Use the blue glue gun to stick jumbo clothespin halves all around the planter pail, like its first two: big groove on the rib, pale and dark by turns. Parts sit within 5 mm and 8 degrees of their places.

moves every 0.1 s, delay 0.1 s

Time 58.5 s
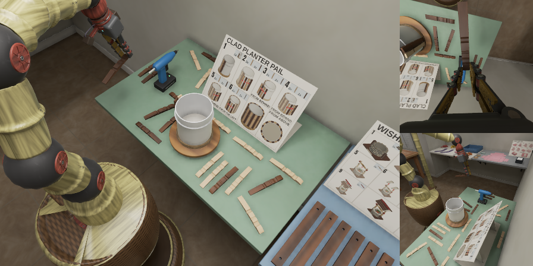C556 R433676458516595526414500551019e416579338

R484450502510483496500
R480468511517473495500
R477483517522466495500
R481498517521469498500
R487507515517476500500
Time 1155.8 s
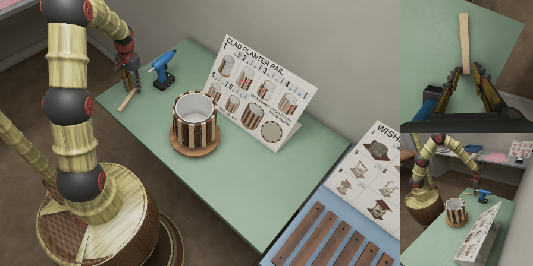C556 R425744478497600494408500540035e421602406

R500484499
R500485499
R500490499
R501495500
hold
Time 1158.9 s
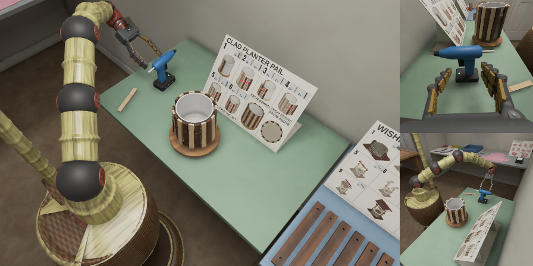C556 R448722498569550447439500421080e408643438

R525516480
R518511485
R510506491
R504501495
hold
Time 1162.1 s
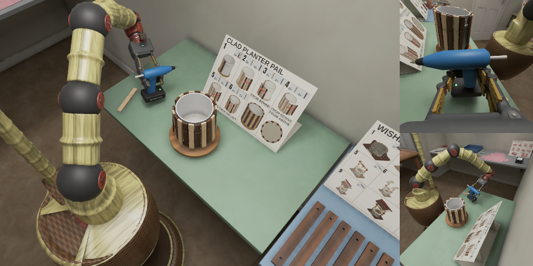C556 R451720460532549419413481454054e422627429

R488490458497520508500
R488490458497520508500
R488490457498520508500
R488491458498520509500
R489490460499520509500
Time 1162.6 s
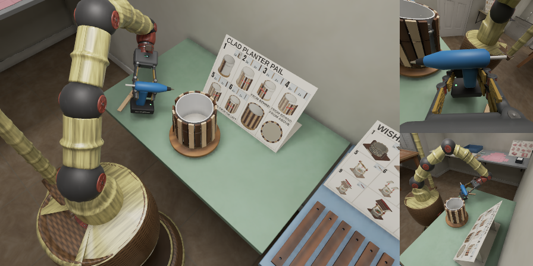C556 R445716439495548412407466487054e432617420

R490491463499518508500
R492493471500514506500
R494495481500509504500
R497496491
hold
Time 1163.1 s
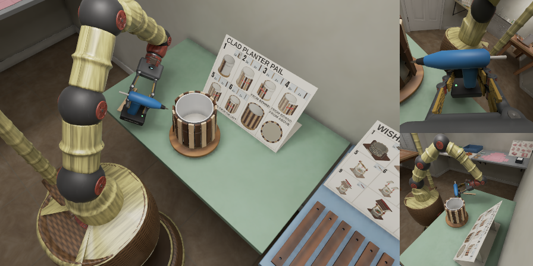C556 R441713424469545417411456510054e439609410

hold
hold
R502501497
R504505497
R507510496500501500500
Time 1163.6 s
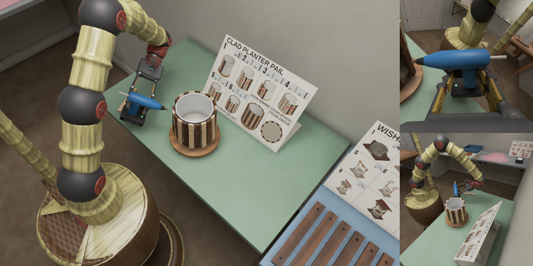C556 R441714424469545416411456510054e440609410

R508513496
R509513496
R508511496
R507508497
R506506497
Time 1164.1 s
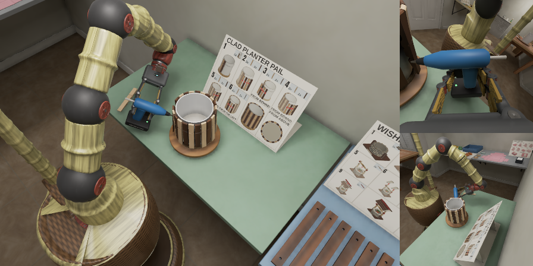C556 R445721423468545417411456511054e443612412

R505504498
R504502498
R502500499
hold
hold
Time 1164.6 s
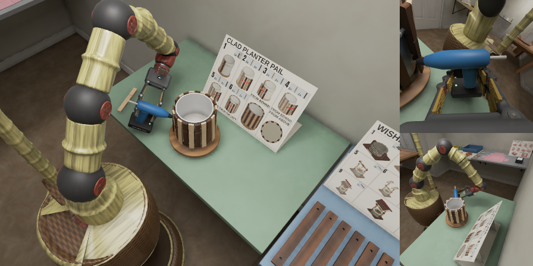C556 R447724422468545417411457511054e445614413

hold
hold
R500497498500500501494
hold
R500497499500500500500
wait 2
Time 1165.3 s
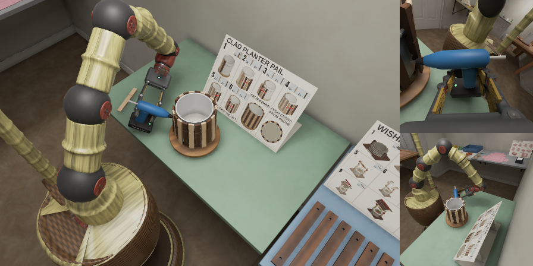C556 R447723422468545417411456511049e445614413

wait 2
R500494499
R500490499
R500487498
R500486498
R500487499
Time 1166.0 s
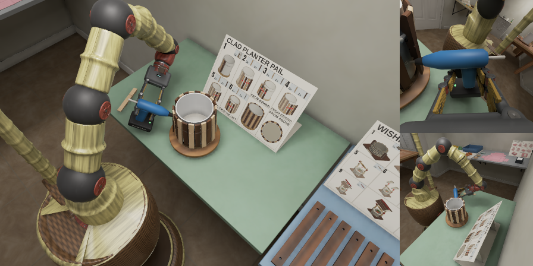C556 R447721422468545417411456511048e444613412

R500488500
hold
R500496499
R500498498
hold
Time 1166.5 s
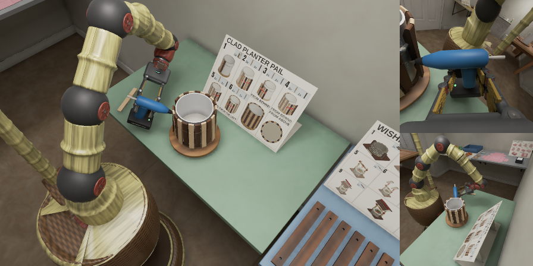C556 R447717422468545417411456511048e444611410

R500498498500500500505
hold
hold
hold
hold
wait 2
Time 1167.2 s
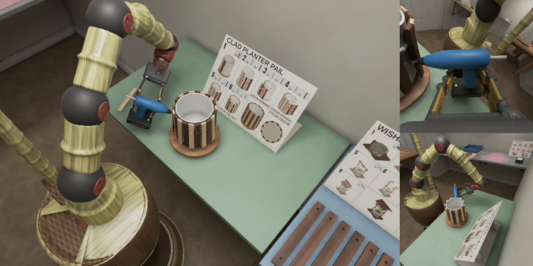C556 R447717422468545417411457511054e444611410

R497496499
R493493501500499499500
R489491508500497497500
R490492517500493495500
R498497533500485492500
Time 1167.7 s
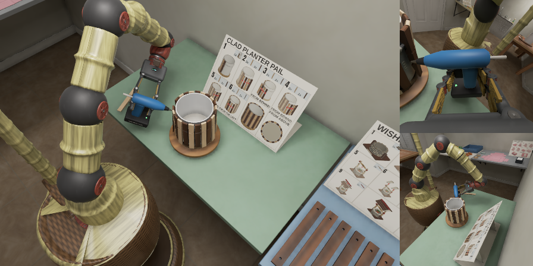C556 R445715424471546416410458509054e441610410

R507504546500479490500
R513508556501475489500
R517511558502473490500
R518510559504472490500
R518510559505471489500
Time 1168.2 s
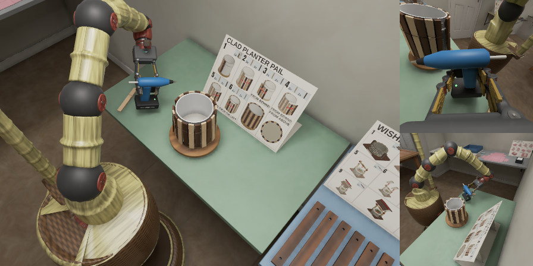C556 R449719452516548414408476469054e429621424

R518510560506471490500
R517510560507472491500
R516511554507474492500
R514512545507478494500
R509513529505485496500
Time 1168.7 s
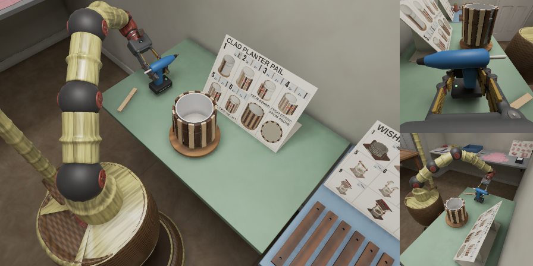C556 R457725482560549438430495429054e417635434

R506513514503492498500
R503511504
R502507500501498500526
R501505499
hold
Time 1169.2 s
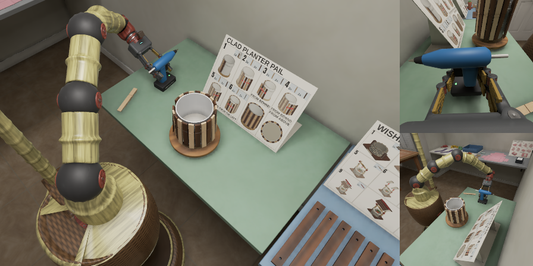C556 R459731488568550446438500422054e414640436

hold
hold
hold
hold
hold
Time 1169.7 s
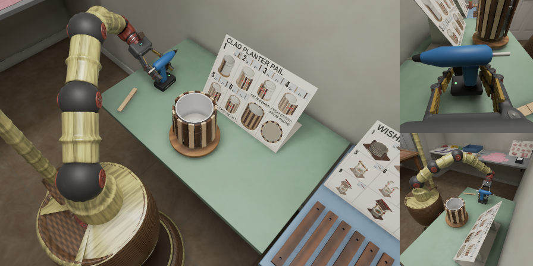C556 R460732488568550446438500421075e414640436

R500498498
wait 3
R496495501
R492492505
R484488511
R478485516
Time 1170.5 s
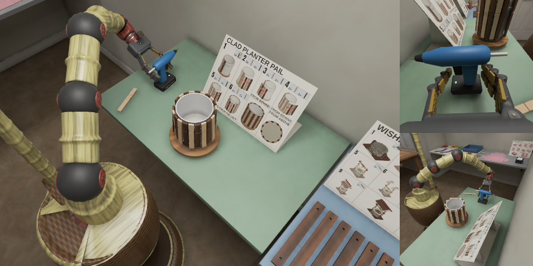C556 R458730489568550447438500421080e413640436

R472480520501502501500
R469479519502504502460
R470485508507512507460
R472493496512522511460
R478501483519532515500
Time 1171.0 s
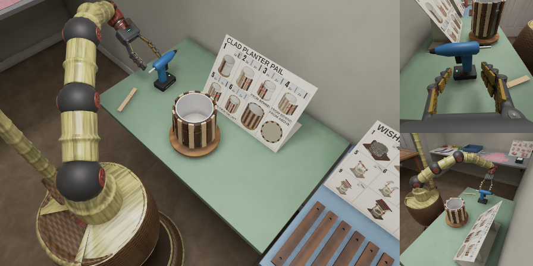C556 R445723498564553445435500424080e409645439

R480507476525539516460
R481508473529542514464
R480509473530541510500
R481509475530540506500
R482509476530539502500
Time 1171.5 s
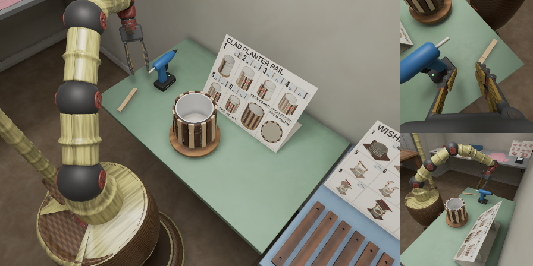C556 R432727488510588453402502483046e421621425

R485512479526534499500
R488518481521527497500
R493520487513518497500
R497516493506509499500
R499510497
